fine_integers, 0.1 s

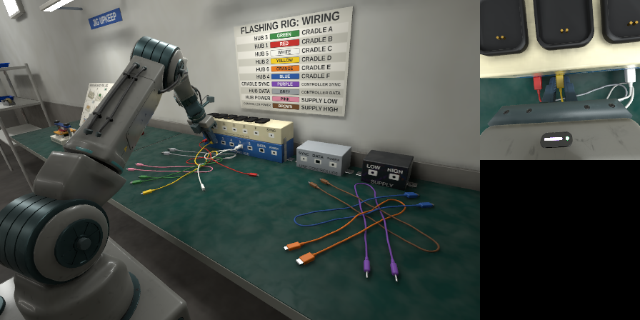R 697 339 46, 43 1 -90, 1 -100 0, 15. Base. Camera 22 -413 382, 68 61 -40, 64 -77 -9
69673,33919,4644,-30588,-73,-6937,1473,0,0,0

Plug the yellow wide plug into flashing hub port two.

69543,33826,4634,-30630,-35,-6909,0,0,0,0
